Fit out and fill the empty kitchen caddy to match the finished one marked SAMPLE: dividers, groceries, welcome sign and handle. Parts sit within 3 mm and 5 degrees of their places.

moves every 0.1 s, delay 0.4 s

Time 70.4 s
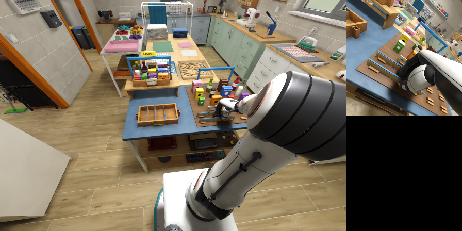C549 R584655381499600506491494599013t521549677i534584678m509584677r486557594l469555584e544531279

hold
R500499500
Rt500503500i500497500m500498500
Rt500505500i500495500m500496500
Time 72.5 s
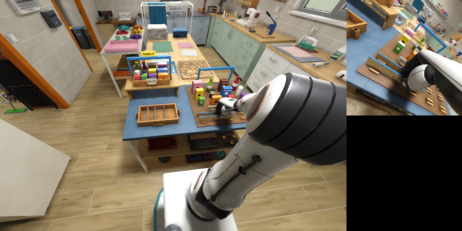C549 R581651381500600506491494599000t521558676i533577678m510577677r486557586l470557577e541530276

R449493501r500502498l500501499
R448494501
R449494501500500502500
R449494501t505538482r499502499
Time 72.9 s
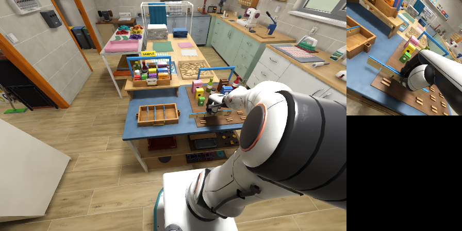C549 R562645382500600505492495599000t521558676i533577678m509577677r486558582l469559574e534529266

R450494502
R452494502
R450494501
R451495501
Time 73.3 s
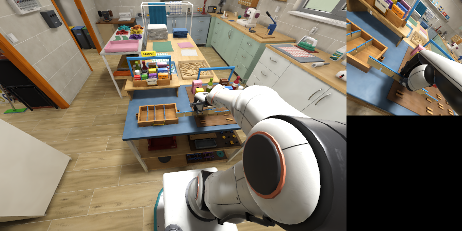C549 R540642383500600505491495599000t521558676i533577678m509577677r486560580l469560573e533529259

R450496501
R449496502
R449497502
R450500501
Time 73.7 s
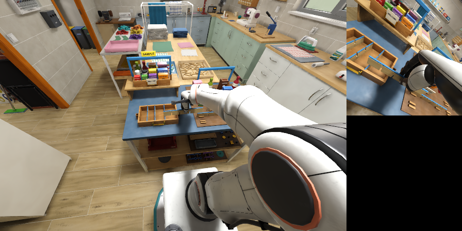C549 R519640385500600506491494599000t521558676i532577678m509577677r485561580l469560573e536529258

R453503501
R460505501500500502500
R472509501
R485512500
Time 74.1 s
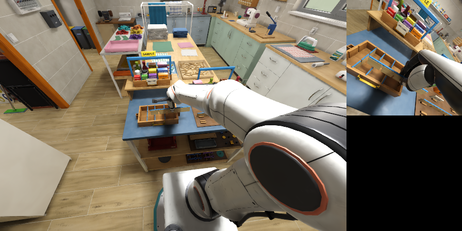C549 R497638386500600506491494599000t521558676i532577678m509577677r485561580l469560573e536529263

R494510499
hold
hold
hold
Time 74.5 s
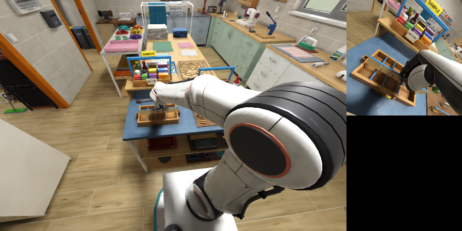C549 R479641387499600505492495600000t521558676i532577678m509577677r485561580l469560573e532529272

hold
hold
R502499500
hold
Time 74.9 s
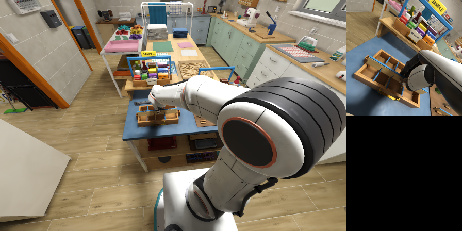C549 R477644387498600505492495599000t521558676i532577678m509577677r485561580l469560573e531529273

hold
hold
R502501498501500501500
R502503497502500502500
R502503497503500502500t504537483m498481490
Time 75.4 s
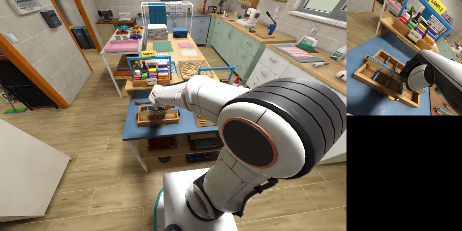C549 R477643387498600505492494599000t521558676i532577678m509577677r485561580l469560573e531529273

R502504498503500502500
R501504499
R501504499
R501502500
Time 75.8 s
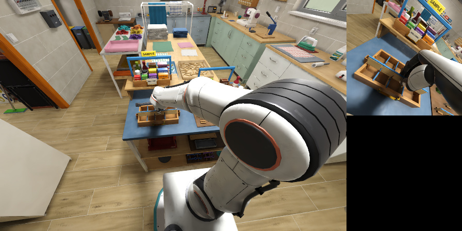C549 R478644386496600507491492599000t521558676i532577678m509577677r485561580l469560573e531529273

R502501500
R502500499
R501501499501500499500
hold
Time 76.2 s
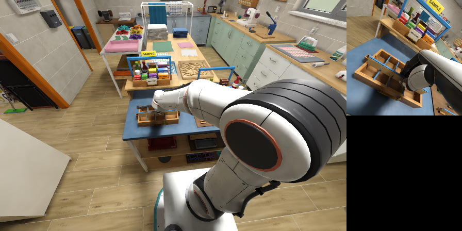C549 R478646386495599509492490599000t521557676i532577678m509577677r485561580l469560573e531529272

R501501500
R501502500
R501502500
R500503499500500499500
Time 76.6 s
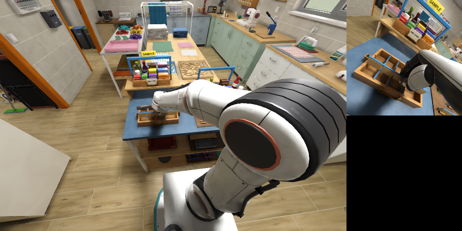C549 R478647386496599510491490599000t521557676i532577678m509577677r485561580l469560573e531529273

R500503499
hold
hold
hold
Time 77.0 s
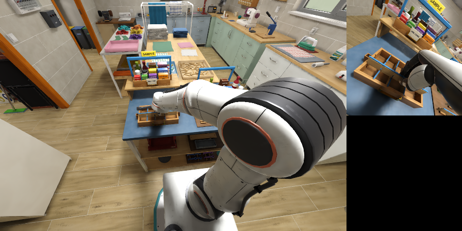C549 R478648386496599510492490599000t521557676i532577678m509577677r485561580l469560573e531529273

R501506500
R500512500
R500515499
R501514499
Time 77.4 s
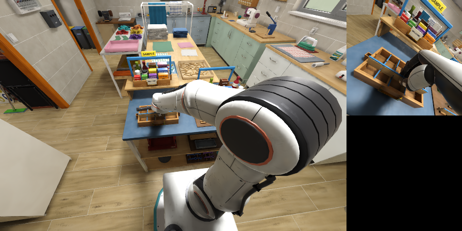C549 R478649386497599510491490599000t521557676i532577678m509577677r485561580l469560573e530530274

R501513500
R501512500
R501507499
hold
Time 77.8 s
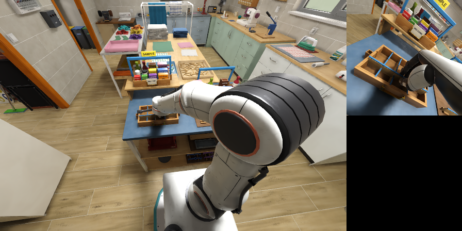C549 R478654386497599510491490599000t521557676i532577678m509577677r485561580l469560573e529530277

hold
hold
Rt501519493i499490496m499490495
Rt501500500i500499500m500499500
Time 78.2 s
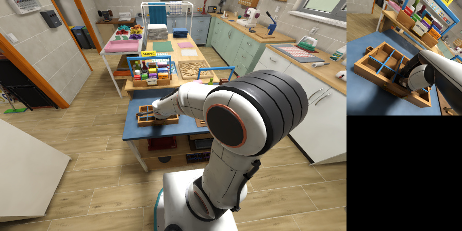C549 R478658386497599510491490599000t521557676i532577678m509577677r485561580l469560573e527531280

Rt500499500i500501500m500501500
Rt500499500i499502500m500502500
Rt500499499i499502499m500502499
Rt500498500i500503500m500502500
Rt500495500i500505500m500505500r500497504l501497503
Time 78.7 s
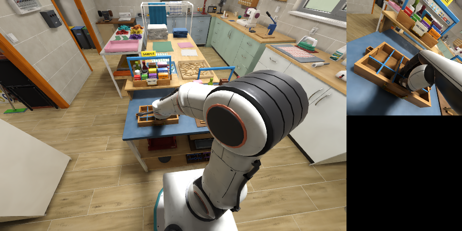C549 R478658386497599510491490599001t521556676i533578678m509578678r485561580l469560573e527531280

Ri501504500r500498504l500498504
Rt501494501i501502500m500502501r500497509l501497508
Rt501494501r500500506l501499504
Rt501494501m500499500r500499504l501500502
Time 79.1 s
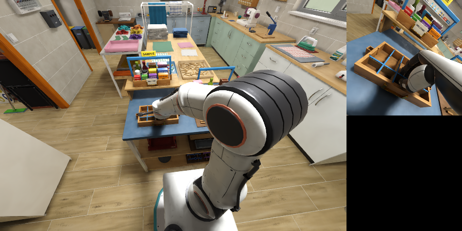C549 R478658386497599510491490599005t521554676i532581678m509581677r485561580l469560573e527531280

Rt501494501r500500503l501500502
R501496498t501493502r500500503
R501490498r500500503l500500502
R501484499t500494501r500500503l500500502
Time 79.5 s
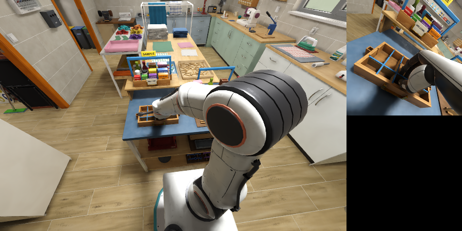C549 R478658386497599510491490599010t521552676i533584678m509584678r486558588l469556580e527531280

R501481499l500500502
R501485499t499502499r500499502
Rt500504499l501499501
R500499500l501499501
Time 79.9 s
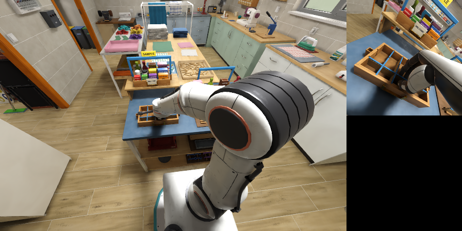C549 R478656386497599510491490599016t522546677i533584678m509583678r486558591l469556582e528530279

Rt500503500
hold
R505495500t499500500m500501500
R513489501
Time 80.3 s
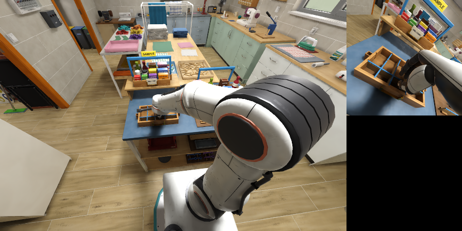C549 R478651386497599510491490599015t522547677i533584678m509583678r486557594l469556584e530530275

R521487501500503500500
R526489502499510500500
R527493502499515500500
R526495503500517500500
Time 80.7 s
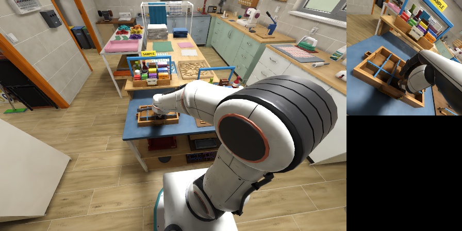C549 R479650386497599510491490599013t521549677i533584678m509584678r486557594l470555584e530530275

R524497502500518499500
R523497502499519499500
R521497502499519499500
R519498502499519499500
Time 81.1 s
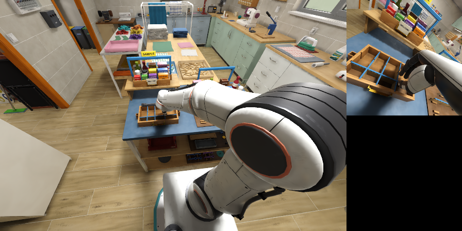C549 R490646387498600510507491599014t521549676i533584678m509584678r486557594l470555584e533529270

R518499502500518499500
R518499502500518499500
R518498502499519499500
R517499502499519499500
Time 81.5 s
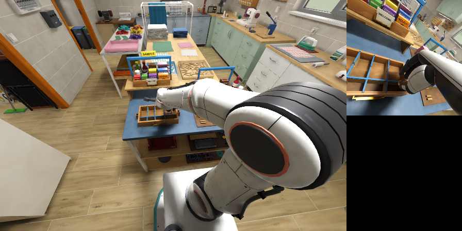C549 R499645388500600509534492594014t521549676i533584678m509584678r486557594l470555584e532529271

R516499502499519499500
R516499502499519499500
R516499502500518499500
R516500502500518500500
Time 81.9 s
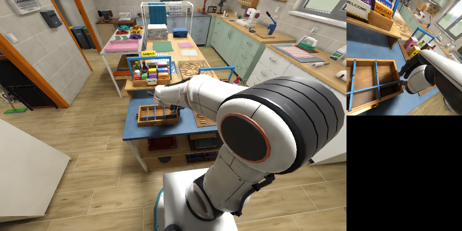C549 R507644389502600507559493581014t521549676i533584678m509584678r486557594l470555584e531530274

R516499501499518500500
R516499501499519500500
R515499502500518499500
R515500502500518499500
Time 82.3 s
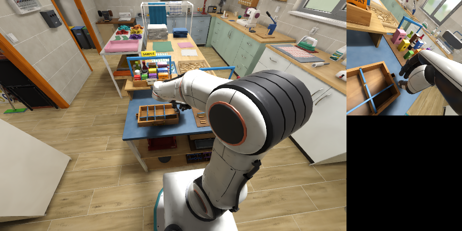C549 R514644389504600506579493562014t521549676i533584678m509584678r486557594l470555584e528530280

R515500502499518500500
R516499501499519500500
R516499501499518500500
R516499501500518500500
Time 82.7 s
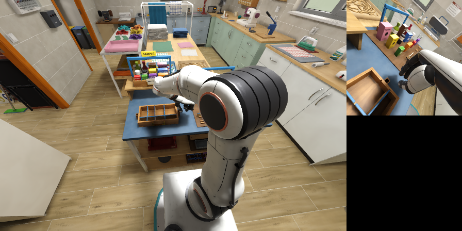C549 R520644390505600504593494537014t521549676i533584678m509584678r486557594l470555584e526532286

R515499501500518500500
R515499501499518500500
R515500502500518500500
R515500502500518500500
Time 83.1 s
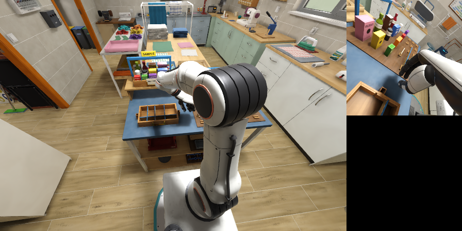C549 R527644390505600502599495510014t521549676i533584678m509584678r486557594l470555584e524534294

R516499501500518501500
R516499501500518501500
R516499500500518500500
R516500501500518500500
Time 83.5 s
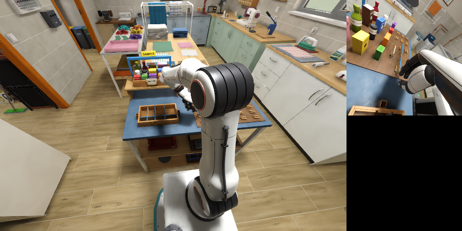C549 R533644391505600501598496483014t521549676i533584678m509584678r486557594l470555584e524537301

R517499501500518501500
R517499501500518501500
R517499501500518500500
R517500501500518500500
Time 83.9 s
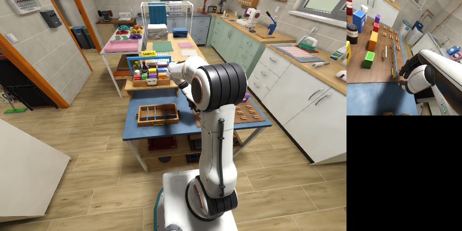C549 R540643391504600500590497456014t521549676i533584678m509584678r486557594l470555584e525540308

R517500500500518501500
R518500500500518501500
R519499501500518500500
R519500501500518500500
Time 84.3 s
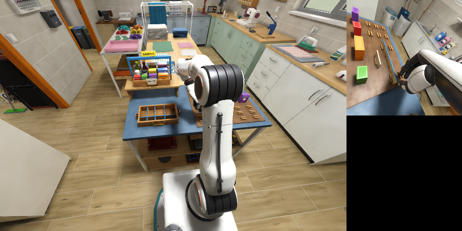C549 R547643392502600499574497433014t521549676i533584678m509584678r486557594l470555584e528544314

R520500501501517501500
R521501501501517501500
R523501501501518500500
R524502501500518500500
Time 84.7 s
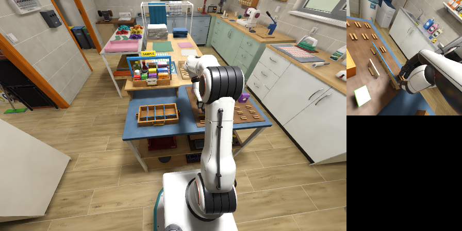C549 R555643392501600499553498415014t521549676i533584678m509584678r486557594l470555584e533548320

R525502502500517500500
R528504502501515500500
R525508501501510500500
R520511501
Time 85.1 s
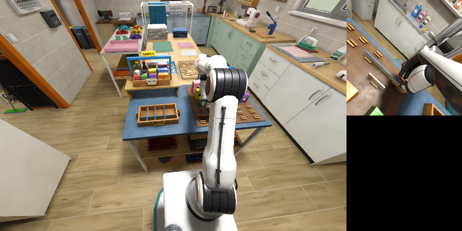C549 R564644393500600499528499404014t521549676i533584678m509584678r486557594l470555584e539551325

R512510500
R505504499
R501500499
hold
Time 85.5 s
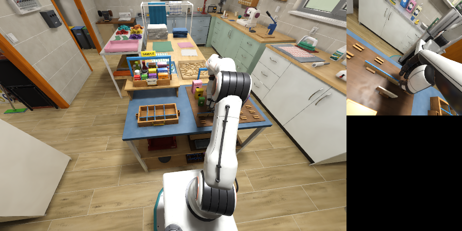C549 R575647394500600499509499400014t521549676i533584678m509584678r486557594l470555584e546556329

hold
R500499499
hold
R499499498
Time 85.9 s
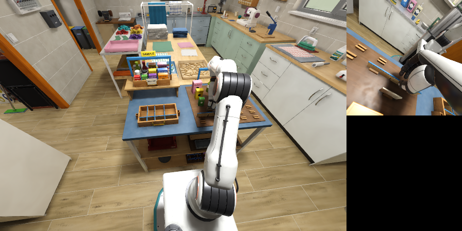C549 R577649394500600500509500400014t521549676i533584678m509584678r486557594l470555584e548558330

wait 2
R500499499
hold
R500500499
R499505499
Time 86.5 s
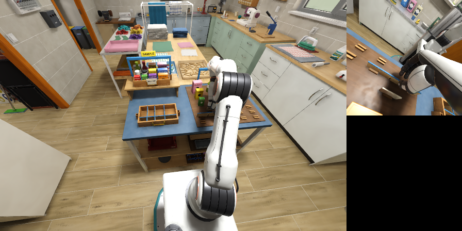C549 R577649394500600500509500400014t521549676i533584678m509584678r486557594l470555584e548557329

R498510498
R499514498
R500515499499500500500
R500513499
R500510500
R500505499
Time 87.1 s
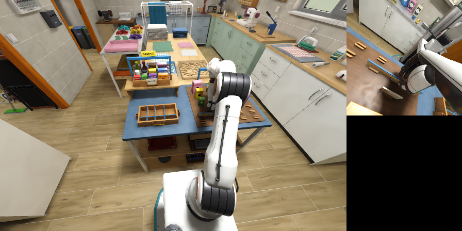C549 R576652394500600500509500400014t521549676i533584678m509584678r486557594l470555584e548558330

hold
hold
hold
Rt500502500i500497500m500498500
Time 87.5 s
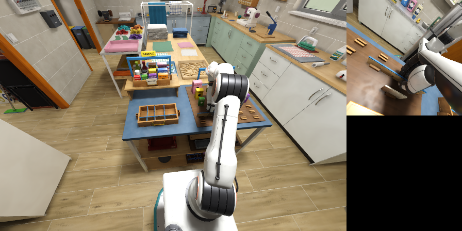C549 R576658394500600498509498400014t521549676i533584678m509584678r486557594l470555584e548560332

Rt500505500i500495500m500496500
Ri500494500m500496500
Rt500504500i500494500m500495500
Rt500504500i500494500m500495500
Rt500502500i500499499m500495500
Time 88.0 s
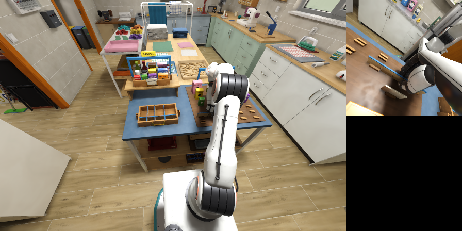C549 R576658394500600499509499400013t521549676i533583678m509584678r486557594l470555584e548560332

Rt500499500m500495500
Rt502515495i498491497m499495497r500500498l500500499
Rt504531488i496484495m499489493r500500496l501501496
Rt505543480i495479491m498483489r500500496
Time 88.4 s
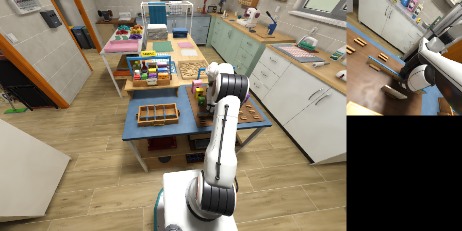C549 R576658394500600499509499400003t521553677i534577679m509578678r486557594l470555584e548560332

R499497499t505540481r500500496l501501496
R499488499t505540481i495478490m499482490r500500496l501501497
R498477500r500500496l501501497
R493468500r500501496l500501497
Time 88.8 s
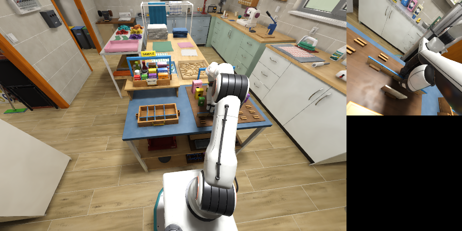C549 R576658394500600499509499400000t521554676i533575678m509576677r486557592l470556583e548560332

R485465500500499500500m495483491r500501496l500501497
R479469500500494500500
R476477499499489500500t506540481r500501496l500501497
R476485499499485500500
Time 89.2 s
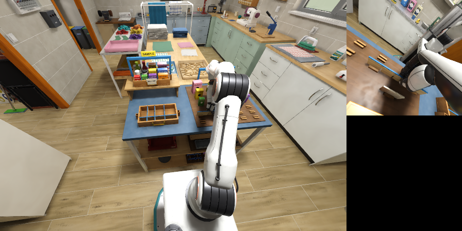C549 R576653394500600499509499400000t520556676i531575678m512575677r486557587l470557578e548559331

R476489500500482500500
R477492500500481500500r499502498l500501499
R478493499500482499500
R480494499500482499500
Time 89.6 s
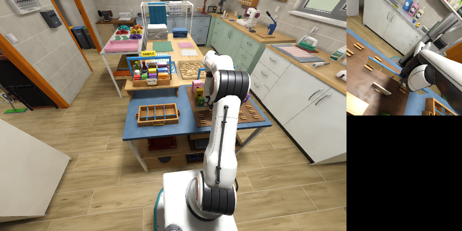C549 R568640394500600499518499402000t520556676i530575678m511575677r486558583l470558575e543554327

R481495499500482500500r500502499
R481497500500482500500
R482498500500482500500
R483497499500482500500
